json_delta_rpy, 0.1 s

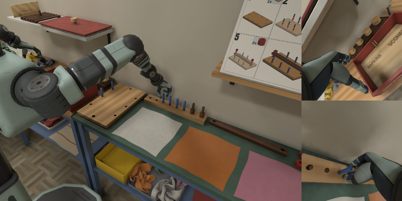R 647 -263 73, 0 0 -100, 86 -51 0, 15, tips 13 20 104, 13 59 106, 5 36 62, -8 34 55. L 361 422 208, 0 0 -100, -100 0 0, 81, tips 13 10 103, 18 -89 104, 3 -89 105, -11 -90 102. Base. Camera -165 -699 694, 69 44 -58, 55 -84 2

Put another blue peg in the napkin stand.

{"right": {"grip": 0.18, "thumb": {"thumb_x": -0.1, "thumb_y": 1.2, "thumb_z": 0.0}, "index": {"index_x": 0.0, "index_y": -2.3, "index_z": -0.1}}}
